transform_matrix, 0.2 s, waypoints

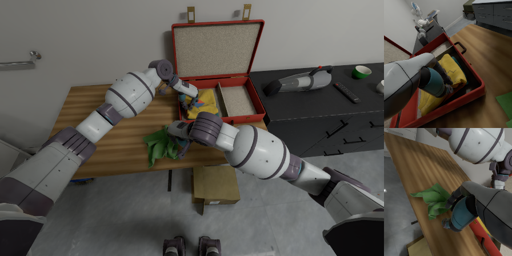R 442 52 109, -1 0 -100, 75 66 -1, 33, tips 21 31 153, 30 85 154, 5 85 154. L 691 18 70, -1 0 -100, -10 99 0, 0, tips 21 -45 154, 30 -64 155, 6 -63 155. Base. Head 0 56. Camera 111 0 728, 56 0 -83, 0 -100 0
right matrix: -0.665 0.747 -0.007 0.442 0.747 0.665 -0.005 0.052 0.001 -0.009 -1.000 0.109; gripper: 0.033; thumb: 0.021 0.031 0.153; index: 0.030 0.085 0.154; middle: 0.005 0.085 0.154
left matrix: -0.995 -0.102 -0.008 0.691 -0.102 0.995 0.001 0.018 0.008 0.001 -1.000 0.070; gripper: 0.000; thumb: 0.021 -0.045 0.154; index: 0.030 -0.064 0.155; middle: 0.006 -0.063 0.155
base: 0.000 0.000 0.000
head: 0.001 0.980

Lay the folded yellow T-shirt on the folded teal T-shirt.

right matrix: -0.665 0.747 -0.008 0.442 0.747 0.665 -0.004 0.051 0.002 -0.008 -1.000 0.109; index: 0.030 0.084 0.154; middle: 0.005 0.084 0.154
left matrix: -0.998 -0.068 -0.008 0.694 -0.068 0.998 0.001 0.013 0.008 0.002 -1.000 0.066; thumb: 0.022 -0.060 0.150; index: 0.029 -0.055 0.152; middle: 0.006 -0.059 0.153
